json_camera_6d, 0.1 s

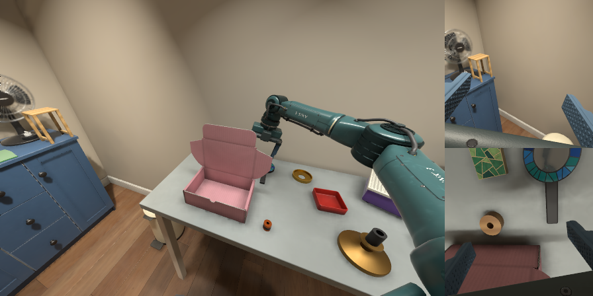R 152 19 633, -20 84 51, 95 29 -11, 110. L -515 -51 164, -31 -41 86, 92 10 38, 110. Base. Head -14 31. Camera 479, 0 -86 -52
{"right": {"position": [0.152, 0.019, 0.633], "rotation": [0.244, -0.459, 0.854, 0.949, 0.295, -0.112], "gripper": 0.110}, "left": {"position": [-0.515, -0.051, 0.164], "rotation": [0.247, -0.905, -0.347, 0.917, 0.102, 0.384], "gripper": 0.110}, "base": [0.000, 0.000, 0.000], "head": [-0.248, 0.545]}

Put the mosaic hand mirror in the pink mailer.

{"right": {"position": [0.164, 0.016, 0.635], "rotation": [0.272, -0.473, 0.838, 0.954, 0.244, -0.173], "gripper": 0.110}, "left": {"position": [-0.515, -0.051, 0.164], "rotation": [0.246, -0.905, -0.347, 0.918, 0.102, 0.384], "gripper": 0.110}, "base": [0.000, 0.000, 0.000], "head": [-0.248, 0.545]}
